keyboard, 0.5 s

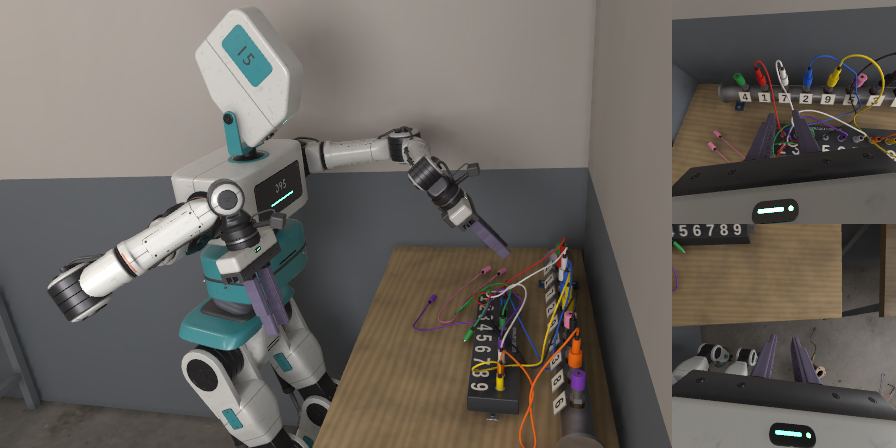R -180 610 1004, 22 97 -11, -44 0 -90, 27. L 315 649 1302, 64 77 -4, -7 0 -100, 31. Base. Camera 1659, -4 39 92, 99 11 0

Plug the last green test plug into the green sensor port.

L> a86 f58 s43 i2 e5 j19
